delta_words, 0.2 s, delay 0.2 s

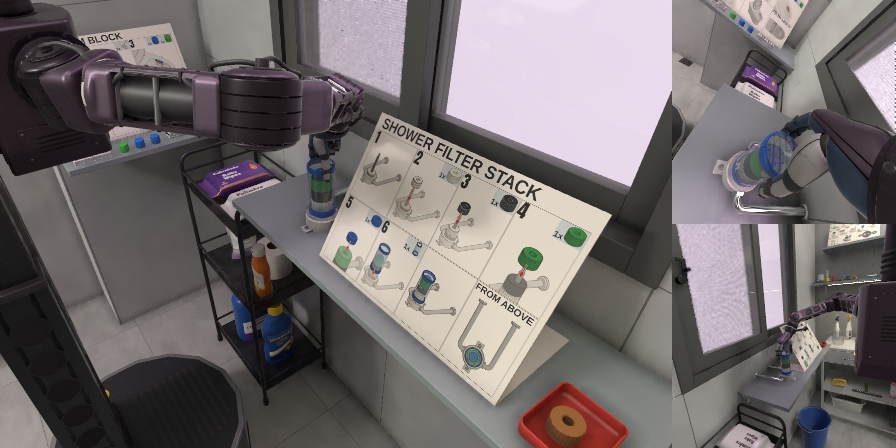R -32 447 826, 0 100 0, -28 1 96, 66, tips 12 0 105, 20 78 106, 5 79 105, -8 33 56, -18 33 50. Base. Camera 587, 0 58 81, 100 1 0

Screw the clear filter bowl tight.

R left 1 away 1 ccw 32 close 1t500500500i500500500m500500500r500500499l500500500 B500500500
